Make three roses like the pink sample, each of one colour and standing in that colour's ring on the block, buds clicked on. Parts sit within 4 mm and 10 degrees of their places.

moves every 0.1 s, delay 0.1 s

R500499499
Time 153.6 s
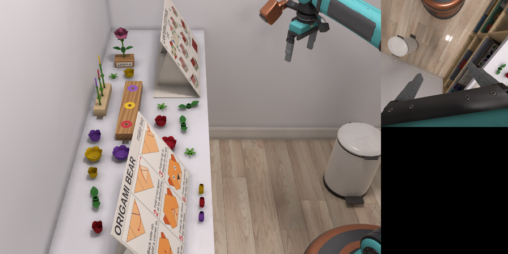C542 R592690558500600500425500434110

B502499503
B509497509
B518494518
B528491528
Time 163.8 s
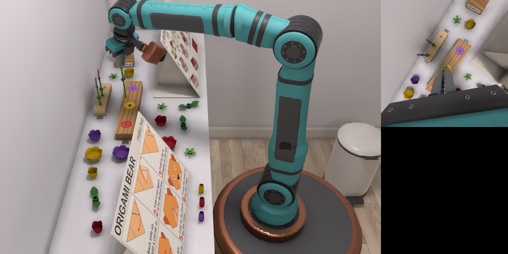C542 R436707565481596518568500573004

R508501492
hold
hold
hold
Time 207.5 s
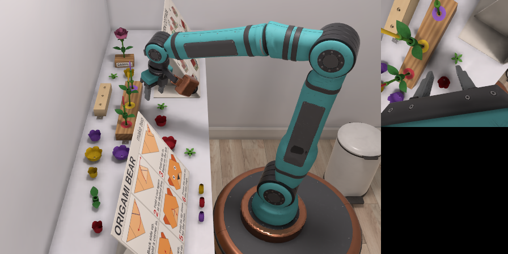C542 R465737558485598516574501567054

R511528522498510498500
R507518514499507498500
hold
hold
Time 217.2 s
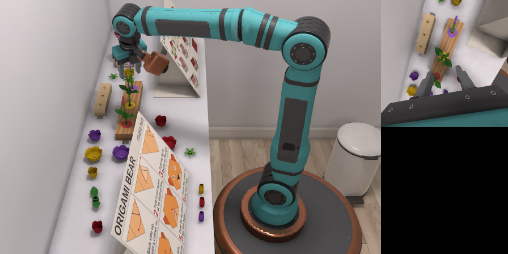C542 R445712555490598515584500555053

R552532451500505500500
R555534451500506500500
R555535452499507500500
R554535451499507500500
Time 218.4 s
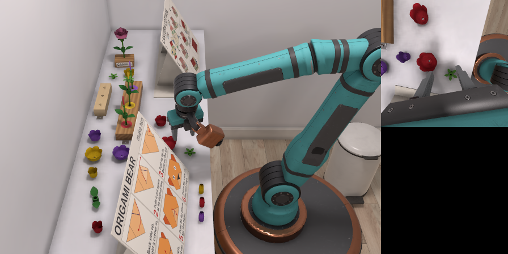C542 R494744509493598517593500537053

R510510490
hold
hold
hold
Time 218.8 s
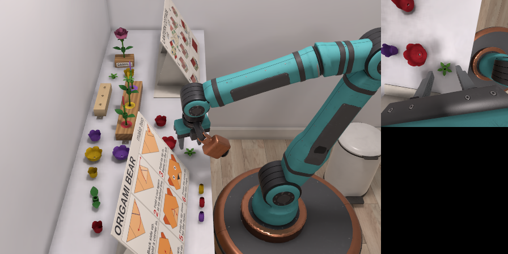C542 R498749504494598517594500533053

hold
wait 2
R501510500
R500520500500500499500
R500526500
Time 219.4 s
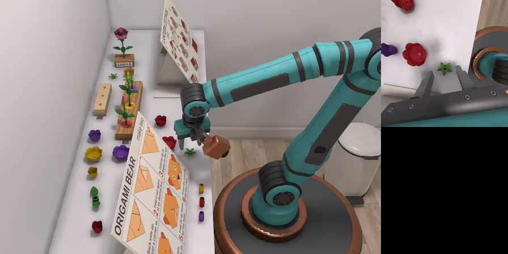C542 R498750504494598516594500533053

R500524500
R501515500
hold
hold
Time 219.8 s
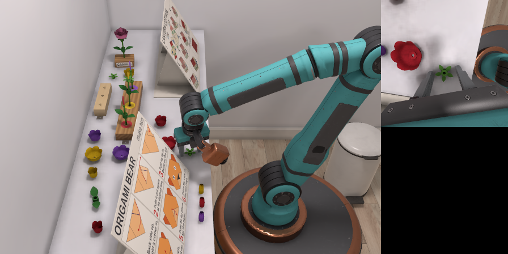C542 R498758504495599516594499533053

R500499499500500500497
R500499499500500500496
hold
R501499500500500501497
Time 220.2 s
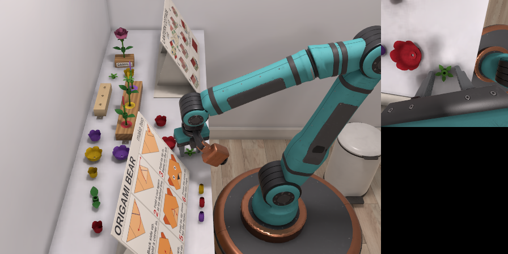C542 R498758504495599516594499533049

hold
R501499500500500500497
hold
R501500500500500500497
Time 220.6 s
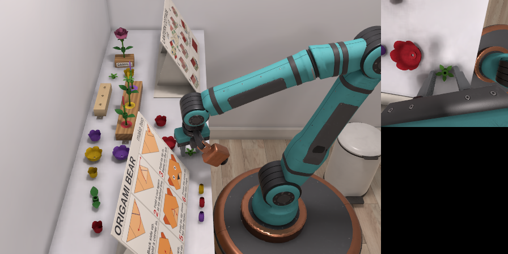C542 R498758504495599516594500533043

hold
R501499500500500500497
hold
hold
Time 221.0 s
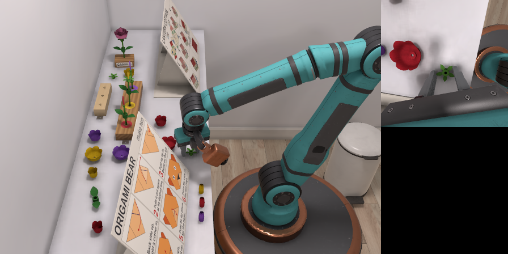C542 R498758504495599516594500533040

R500499500500500500496
R501499500500500500509
R501499500500500501497
R501499500500500501496
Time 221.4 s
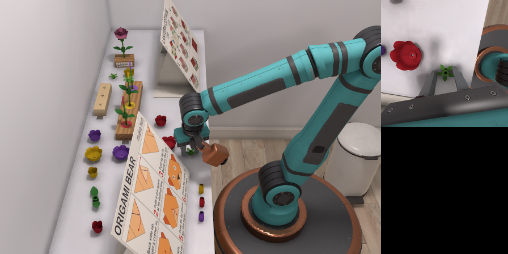C542 R498758504495599516594499533038

R501499500500500500509
hold
R500500500500500500497
R500499500500500500509
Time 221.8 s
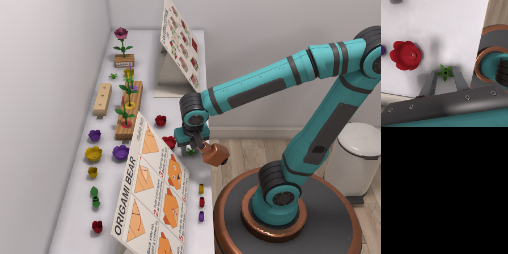C542 R498758504495599516594499533038

hold
R501499500
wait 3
R500490500
R497479501
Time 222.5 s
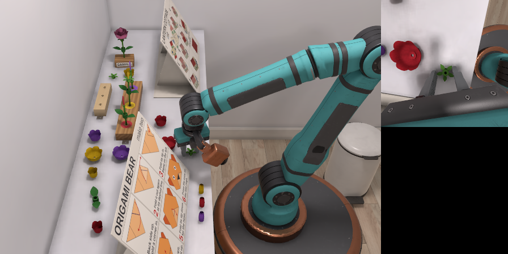C542 R498758504495599516594499533038

R488468506
R478461512
R463456518499500500500
R452453523
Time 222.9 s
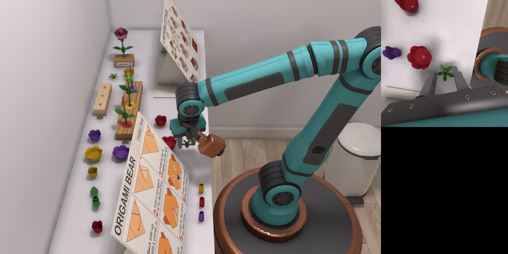C542 R494748507495599516594500533038

R444452526499499500500
R440453527
R438453527
R438454527500500500500
